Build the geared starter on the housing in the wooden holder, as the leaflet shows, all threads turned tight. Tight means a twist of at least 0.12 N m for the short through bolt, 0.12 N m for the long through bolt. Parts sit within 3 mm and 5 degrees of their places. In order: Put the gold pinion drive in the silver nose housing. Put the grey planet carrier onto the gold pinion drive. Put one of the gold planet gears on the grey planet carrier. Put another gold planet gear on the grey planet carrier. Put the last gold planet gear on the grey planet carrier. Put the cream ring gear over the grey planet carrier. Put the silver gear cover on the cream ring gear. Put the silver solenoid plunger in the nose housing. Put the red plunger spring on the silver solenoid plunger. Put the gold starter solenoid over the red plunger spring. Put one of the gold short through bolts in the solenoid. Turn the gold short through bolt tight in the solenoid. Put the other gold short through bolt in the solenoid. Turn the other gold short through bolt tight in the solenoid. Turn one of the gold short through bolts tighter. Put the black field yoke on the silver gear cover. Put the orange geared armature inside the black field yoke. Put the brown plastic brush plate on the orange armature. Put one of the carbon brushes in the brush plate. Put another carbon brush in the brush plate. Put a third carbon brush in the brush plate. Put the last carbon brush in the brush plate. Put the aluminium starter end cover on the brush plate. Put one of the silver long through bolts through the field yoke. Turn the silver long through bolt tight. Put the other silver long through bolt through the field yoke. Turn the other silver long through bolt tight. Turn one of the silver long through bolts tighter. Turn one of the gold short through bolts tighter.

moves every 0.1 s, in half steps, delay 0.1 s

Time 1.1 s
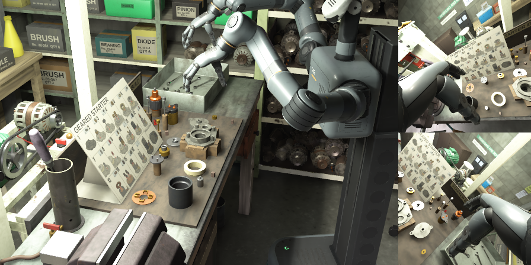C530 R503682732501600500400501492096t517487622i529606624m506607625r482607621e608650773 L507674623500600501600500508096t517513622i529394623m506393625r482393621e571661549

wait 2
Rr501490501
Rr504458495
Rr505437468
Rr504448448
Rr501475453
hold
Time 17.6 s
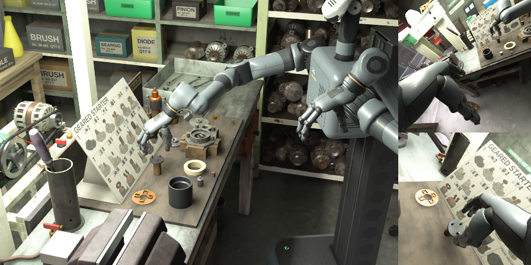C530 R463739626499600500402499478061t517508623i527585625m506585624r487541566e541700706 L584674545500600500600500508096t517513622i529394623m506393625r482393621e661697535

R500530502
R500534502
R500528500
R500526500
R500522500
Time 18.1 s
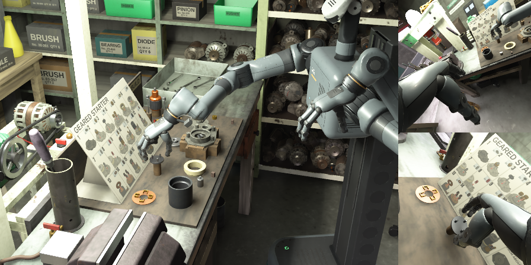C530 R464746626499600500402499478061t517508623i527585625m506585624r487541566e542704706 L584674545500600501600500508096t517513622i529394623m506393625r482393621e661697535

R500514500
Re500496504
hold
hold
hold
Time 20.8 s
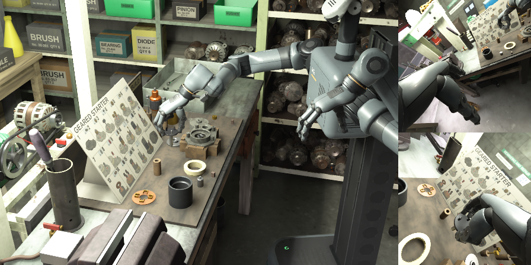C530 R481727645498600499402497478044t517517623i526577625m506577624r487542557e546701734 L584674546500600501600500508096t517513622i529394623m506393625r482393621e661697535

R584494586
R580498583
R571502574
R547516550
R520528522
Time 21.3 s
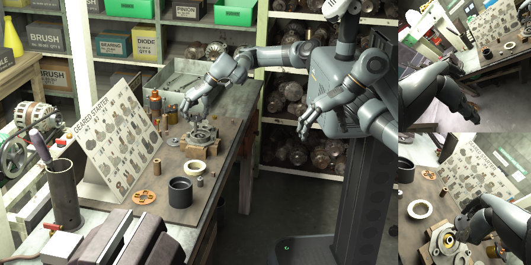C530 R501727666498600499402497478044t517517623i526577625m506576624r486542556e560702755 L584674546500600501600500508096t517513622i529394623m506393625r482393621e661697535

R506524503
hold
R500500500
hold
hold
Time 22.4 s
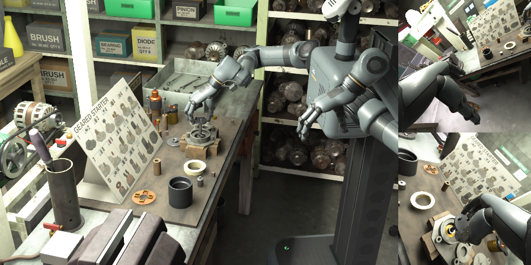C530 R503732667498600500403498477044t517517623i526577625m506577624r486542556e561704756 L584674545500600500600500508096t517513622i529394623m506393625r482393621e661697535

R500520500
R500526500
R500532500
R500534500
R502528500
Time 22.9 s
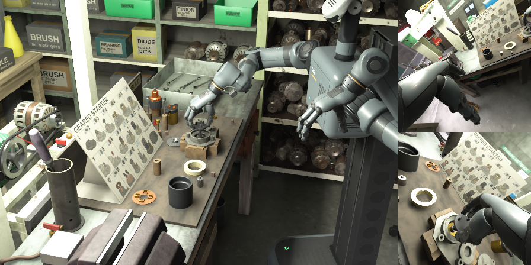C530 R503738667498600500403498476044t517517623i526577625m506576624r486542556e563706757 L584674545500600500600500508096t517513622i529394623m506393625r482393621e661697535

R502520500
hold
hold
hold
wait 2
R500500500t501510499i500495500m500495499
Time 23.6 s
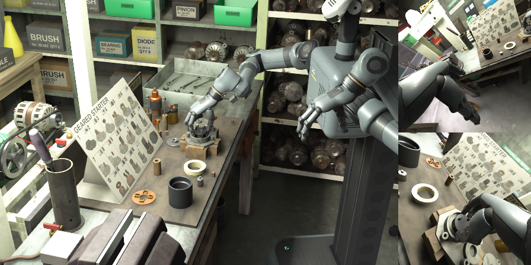C530 R503743667498600500403498476044t517517623i526577625m506577624r486542556e564708757 L584674545500600500600500508096t517513622i529394623m506393625r482393621e661697535

Rt500501500i500499500m500499500
Rt500499500i500501500m500501500
Rt500498500i500501500m500502500
Rt500498500i500502500m500502500
Rt500497500i500502500m500502500
Rt500496500m500502500
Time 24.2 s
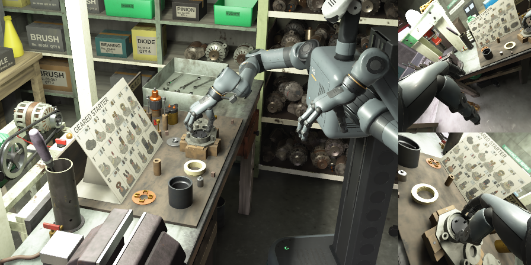C530 R503743667498600500403498476048t517516623i527580625m506579625r486542556e564708757 L584674545500600500600500508096t517513622i529394623m506393625r482393621e661697535

R500500500r500499503
Rm500501500r500498506
Rr500498507
R500494500r500499506
R500482500r500500504e494486501
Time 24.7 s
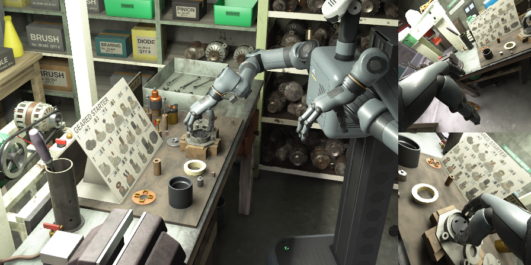C530 R503743667498600500403498476053t517512623i527581625m506581625r487540563e564708757 L584674545500600500600500508096t517513622i529394623m506393625r482393621e661697535

R500480500r500500503
hold
hold
R500498500
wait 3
R503488516500496500500t500506500i499494500m500494500
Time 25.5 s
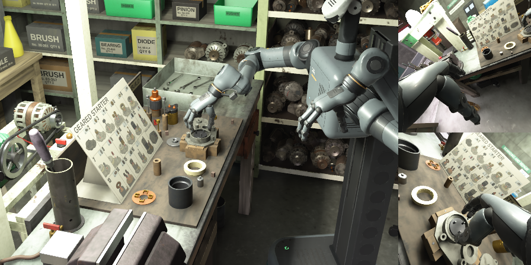C530 R503740667498600500403498476053t517512623i527581625m506581625r487540566e563706757 L584674545500600500600500508096t517513622i529394623m506393625r482393621e661697535

R507480535500492500500t500511500i499489500m500489500
R516492567500486500500t500512500i499488500m500488500
R523510596500480500500t500501500i500499500m500499500
R527520612500476500500t500507499i500497499m500496499r500500499
R529520616500474500500t500502500i500497500m500497500r500500501e613394570
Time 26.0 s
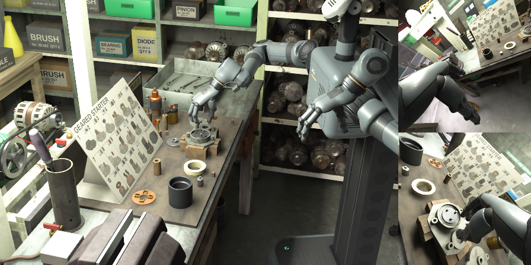C530 R506738680498600500406498466032t517522624i526570625m506570625r487540566e575700768 L584674545500600501600500508096t517513622i529394623m506393625r482393621e661697535

R529520616500474500500t500503500
R527520616500474500500t500501500i500499500m500499500r500500501
R527520612498474500500t501510498i500496499m500495498r500500498
R524520608498476500500t500501500i500499500m500499500r500500499
R520528603500478502500t500505499i500496499m500497499r500500498
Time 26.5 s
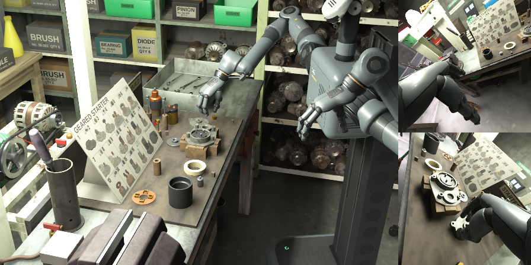C530 R514744711498600498417497444025t517527623i525567624m506567624r487540567e601666778 L584674545500600501600500508096t517513622i529394623m506393625r482393621e661697535

R519538593500480502500t499496501i500501500m500502501r500500501
R514546565500486500500
R507548531t500497501
R505536512500496498500
R502514502
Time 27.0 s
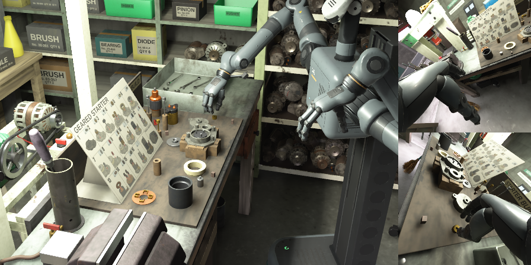C530 R518755731497600497426496433024t517527623i525567624m506567625r487540567e605657775 L584674545500600500600500508096t517513622i529394623m506393625r482393621e661697535

hold
hold
hold
hold
R502510502502502500500
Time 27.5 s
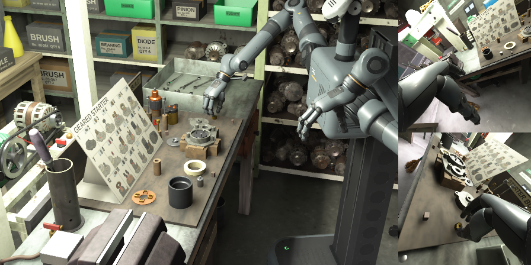C530 R518756731497600497426496432025t517526624i525567624m506567625r487540567e605659776 L584674545500600500600500508096t517513622i529394623m506393625r482393621e661697535

R504520502
R504524500
R502520500
R500512500
R500506502
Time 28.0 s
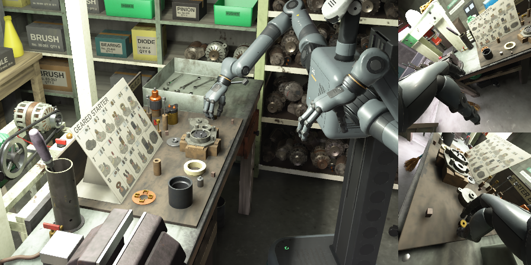C530 R519761731498600498426497433025t517526624i525567624m506567625r487540567e604661777 L584674545500600500600500508096t517513622i529394623m506393625r482393621e661697535

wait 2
R500502500
hold
Rt500503500i500499500m500497500
Rt500505500i500497500m500495500
Rm500495500
Rt500505500i500497501m500495500
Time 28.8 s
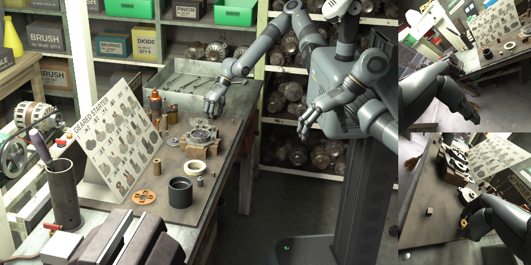C530 R519761731498600498426497433022t517528624i525566624m506565625r487540567e604662777 L584674545500600500600500508096t517513622i529394623m506393625r482393621e661697535

Rt500505500i500497501m500495500
Rt500505500i500496500m500495500
R500502500t500501500i499494500m500500499
Rt500501499i499494499
Rt500506499i500498500m500497499
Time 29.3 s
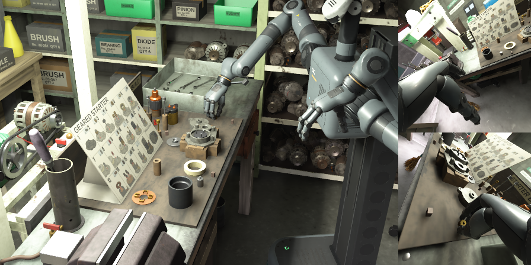C530 R519761731498600498426497433014t517530624i525561625m506560625r487540567e604662777 L584674545500600501600500508096t517513622i529394623m506393625r482393621e661697535

Rt501510498i500498499m500494499r500500499
Rt501515496i500497498m500493498r500500497
Ri500496498
R500498498m500493497r500500497
R497476494r500500497
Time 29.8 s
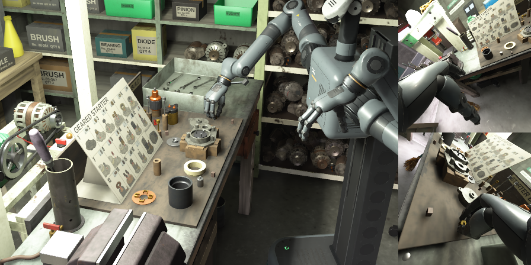C530 R519761732498600498426497433011t517532624i525560624m506560625r487540564e604662777 L584674545500600500600500508096t517513622i529394623m506393625r482393621e661697535

R495452486500504500500t500510497r500500497
R490446463502510500500t500509497i500497499m500494497r500500497
R488452435500518500500r500500497
R484460415498522500500m500494498
R478466396498528500500r500501498
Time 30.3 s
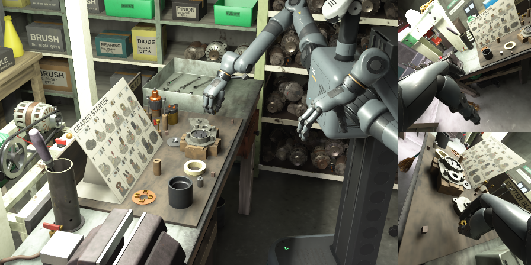C530 R517751724498600499421498438012t517532624i525559624m506560625r487540560e605658775 L584674545500600500600500508096t517513622i529394623m506393625r482393621e661697535

R471468380498534500500t501511497m500493497r500501498
R468466372498536502500t501512497i500496499m500492497e416666502
R470466372500536502500r500501499e390658466
R472468370500536500500e373632434
R474470372500534500500r500502499e369598406
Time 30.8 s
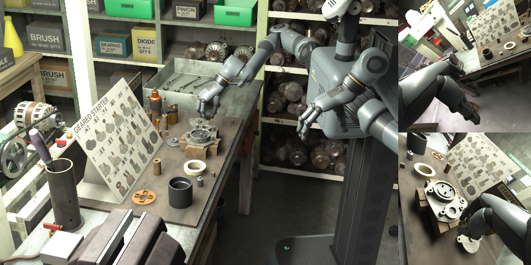C530 R509741689497600499405497468012t517532624i525560624m506560625r487542557e580698772 L584674546500600500600500508096t517513622i529394623m506393625r482393621e661697535

R476472378500532500500m500491496e377568391
R480480395500528500500e402542395
R488506433500518500500e443524429
R495524470500508502500
R501520492
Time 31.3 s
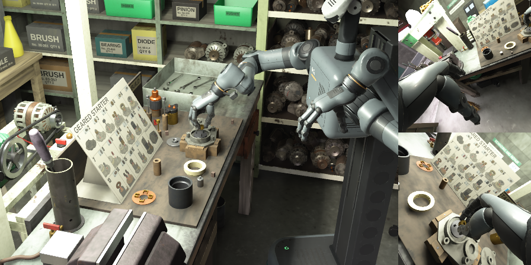C530 R504737664497600500401497490011t517532624i525559624m506560625r486543556e559708752 L584674545500600500600500508096t517513622i529394623m506393625r482393621e661697535

hold
hold
R500500500
hold
hold
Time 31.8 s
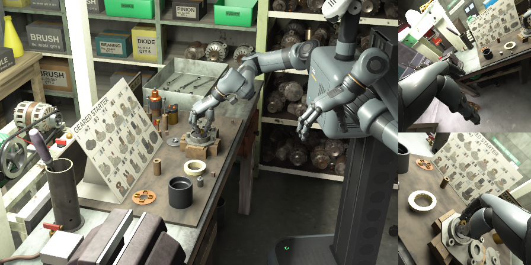C530 R504740663496600500400496491011t517532624i525559624m506560625r486543556e559710751 L584674545500600501600500508096t517513622i529394623m506393625r482393621e661697535

R498502500502500498500
R498506500506500497500
R500510498
R500514500
R502514502
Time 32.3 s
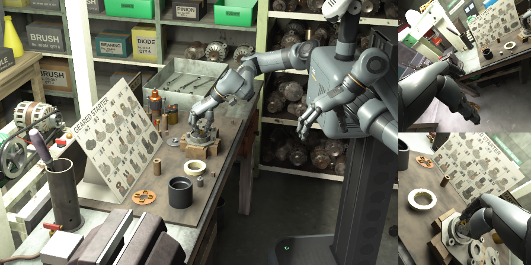C530 R504741663497600502400498491011t517532624i525559624m506560625r486543556e558710750 L584674545500600500600500508096t517513622i529394623m506393625r482393621e661697535

R502514502
hold
hold
hold
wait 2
Rt500506499i500498500m500495498
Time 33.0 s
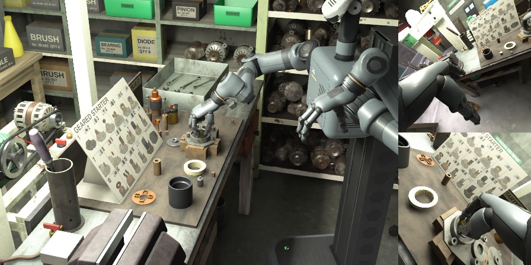C530 R504743663497600502400498491011t517532624i525560625m506560625r486543556e559711750 L584674545500600501600500508096t517513622i529394623m506393625r482393621e661697535

Rt500501500i500499500m500499500
Rt500499500i500501500m500501500
Rt500499500i500502500m500502500
Rt500498500i500503500m500502500
Rt500497500i500503500m500503500
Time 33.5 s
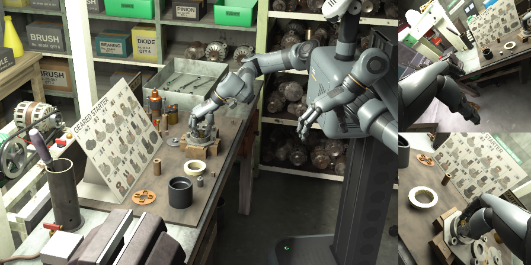C530 R504743663497600502400498491015t517530624i525561625m506562625r486543556e559711750 L584674545500600501600500508096t517513622i529394623m506393625r482393621e661697535

Ri500503500m500503500
Rr500499503
Rr500498504
Rt500500499m500501499
R502492500r500499502
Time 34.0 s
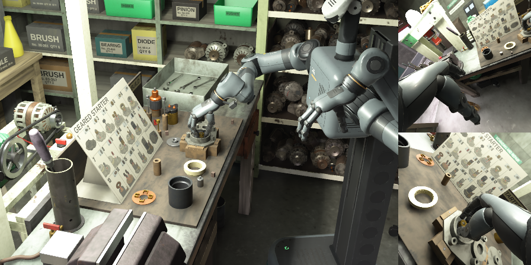C530 R504743663497600502400498491021t517528624i525565625m506565625r487542560e559711750 L584674545500600500600500508096t517513622i529394623m506393625r482393621e661697535

R500476500r500500501
R500472500r500499503
R500482500m500499500r500499505
Rr500499505
hold
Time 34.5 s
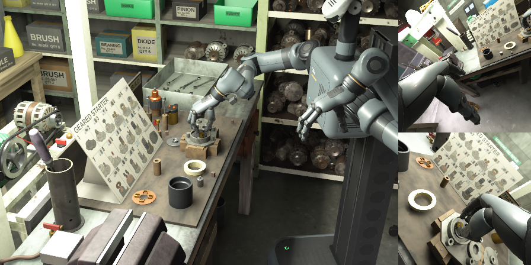C530 R504739663497600502400498491021t517528623i525565625m506565624r487540564e558710750 L584674545500600500600500508096t517513622i529394623m506393625r482393621e661697535

Rr500500502
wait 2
Rt500499501i500502501
Rt499491502i501512502m500494496
Rt499477502i502526502m500482478
Rt500466499i503533499m500480462
Rt501471498i503528497m500487459
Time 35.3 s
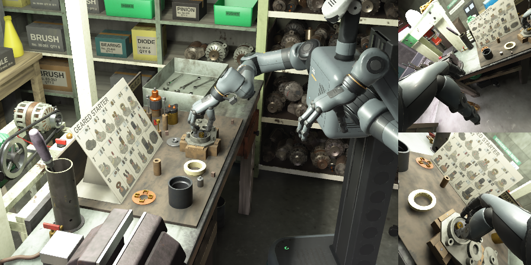C530 R504739663497600502400498491037t516514626i527583628m506551611r487540567e558709750 L584674545500600500600500508096t517513622i529394623m506393625r482393621e661697535

Rt501479496m500499475
Rm500500488
Ri500503499m500500495
hold
hold
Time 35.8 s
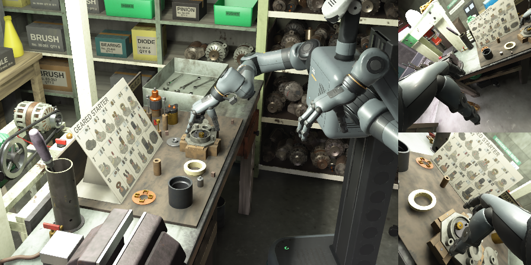C530 R504739663497600502400498491070t517488622i529603624m506544576r487540567e558710750 L584674545500600500600500508096t517513622i529394623m506393625r482393621e661697535

hold
hold
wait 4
R491482509500498500500t500510502i500497501
R478466518500494500500t500516502i499491501
R463464532500488502500t500518502i499489501
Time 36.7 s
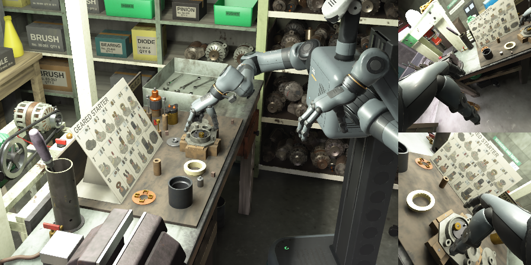C530 R502737664497600502401498490066t517492623i529604624m506544575r487540567e558709750 L584674545500600501600500508096t517513622i529394623m506393625r482393621e661697535

R450472541500484502500t500514500i499489500
R444478545500484500500t500513500i499489500
R442478546500484500500t500514500i499488500
R442478546500484502500t500516500i499488500e508472519
R444478545500482502500t500512500i499489500
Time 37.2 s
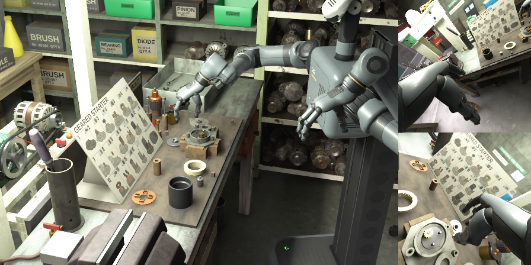C530 R489730675497600502403497476033t517515624i527584625m506544575r487540567e560703756 L584674545500600500600500508096t517513622i529394623m506393625r482393621e661697535

R444478545500482502500t500508500i499488500
R444478545500484502500t500505500i499488500
R444478545500484502500t500501500i500493500
R444478545500484502500t500502500i500494500
R444480545500484502500t500502499i500496499
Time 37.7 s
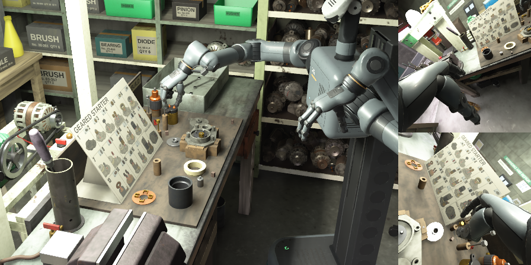C530 R473724687495600502408496460015t517526624i525569625m506544575r487540567e561697759 L584674545500600500600500508096t517513622i529394623m506393625r482393621e661697535

R444480545500484502500t500507498i499493498m500500498r500500498
R444478545500484504500t500501500i500498500m500499500r500500501
R444478545500484502500t500503500i500496500m500500499r500500499
R444482545500482502500t500505499i499494499m500500497r500500497
R444486545500482502500t500498500i500502500m500500501r500500501
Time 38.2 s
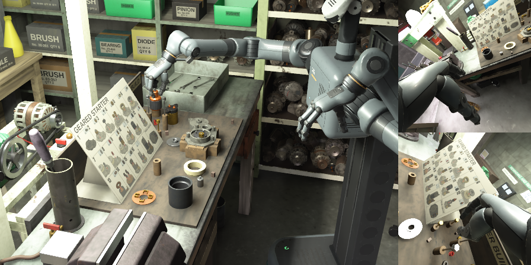C530 R458719700494600501415495447007t517530623i525562624m506544574r487540566e558693756 L584674545500600500600500508096t517513622i529394623m506393625r482393621e661697535

R442494548502484502500t500496501r500500501
R442504546502484502500r500500502
R446522543500484502500
R453540539500486502500
R465556529500490502500
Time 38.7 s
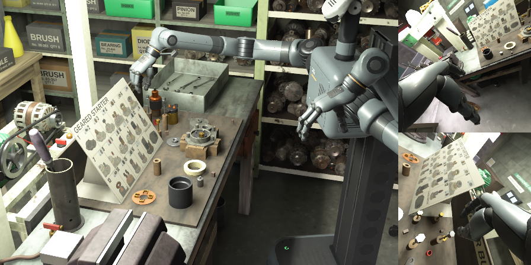C530 R443720712493600500425494434011t517527624i525565625m506544575r487540566e550690746 L584674545500600500600500508096t517513622i529394623m506393625r482393621e661697535

R474566523500492502500
R483572516
R493574507502498502500
R498574502
R500574502
